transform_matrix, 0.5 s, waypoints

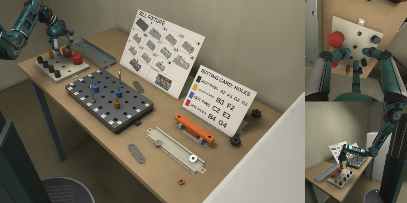R 499 -151 115, -3 1 -100, -46 89 2, 36, tips 0 -26 153, 23 13 152, -23 13 153. Base. Camera -673 -492 776, 75 -8 -66, -9 -100 1
matrix: -0.888 -0.458 -0.029 0.499 -0.459 0.889 0.012 -0.151 0.021 0.024 -1.000 0.115; gripper: 0.036; thumb: 0.000 -0.026 0.153; index: 0.023 0.013 0.152; middle: -0.023 0.013 0.153
base: 0.000 0.000 0.000

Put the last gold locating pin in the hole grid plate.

matrix: -0.793 -0.609 -0.002 0.587 -0.609 0.793 0.002 -0.069 0.000 0.003 -1.000 0.095; middle: -0.022 0.013 0.153
